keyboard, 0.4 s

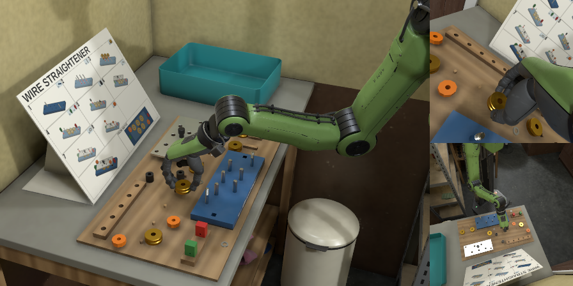R -58 752 961, 0 100 0, -95 0 32, 31, tips 15 24 124, 24 69 126, 6 70 125, -10 43 56. Base. Camera 808, 1 55 83, 100 -2 0

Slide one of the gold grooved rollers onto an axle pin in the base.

> d79 r23 w7 e3 x15
